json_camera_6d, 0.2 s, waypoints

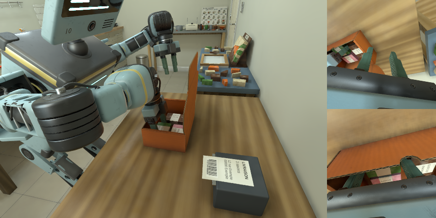R -8 78 681, 25 86 44, 28 -50 82, 79. L 35 -178 821, 20 93 31, 81 -33 48, 40. Base. Camera 438, -5 -86 -51
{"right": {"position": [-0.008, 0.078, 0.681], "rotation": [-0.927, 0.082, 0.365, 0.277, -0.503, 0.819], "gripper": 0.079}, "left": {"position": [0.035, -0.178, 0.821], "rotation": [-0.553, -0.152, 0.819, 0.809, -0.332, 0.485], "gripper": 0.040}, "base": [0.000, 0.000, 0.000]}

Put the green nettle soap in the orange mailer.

{"right": {"position": [-0.008, 0.078, 0.681], "rotation": [-0.929, 0.076, 0.362, 0.277, -0.506, 0.817], "gripper": 0.087}, "left": {"position": [0.036, -0.177, 0.821], "rotation": [-0.553, -0.152, 0.819, 0.809, -0.332, 0.485], "gripper": 0.060}, "base": [0.000, 0.000, 0.000]}
